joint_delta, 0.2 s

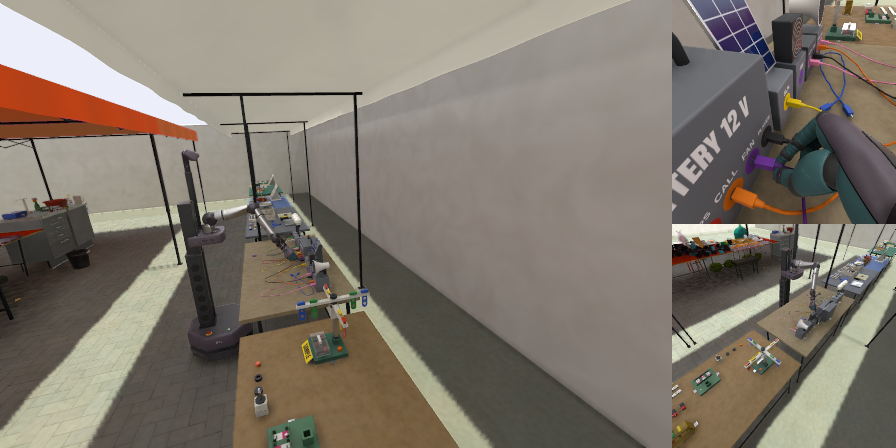R joints 2 82 -46 71 142 10 -33, 687 -366 50, 62 2 -78, 3 -100 0, 0, tips 13 40 125, 16 56 126, 6 44 67, -10 41 60, -21 40 54. Torso joints 752. Base. Camera 389 -2405 882, 28 92 -27, 95 -31 -5

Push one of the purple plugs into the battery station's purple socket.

R502501506488497495501500t503508498i502491497m500500500r500500500l500500500
